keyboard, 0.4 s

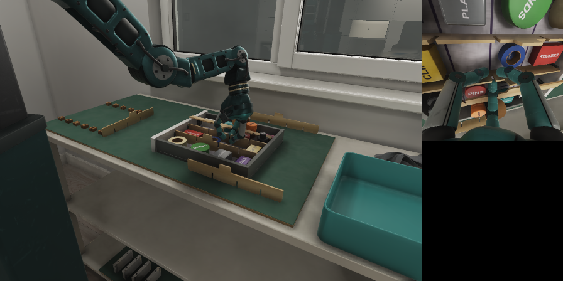R 63 362 784, -16 96 24, -48 -29 83, 18, tips 0 -17 153, 15 9 153, -15 9 153. Base. Camera 407, 0 43 90, 100 -1 0

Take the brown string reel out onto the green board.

> r33
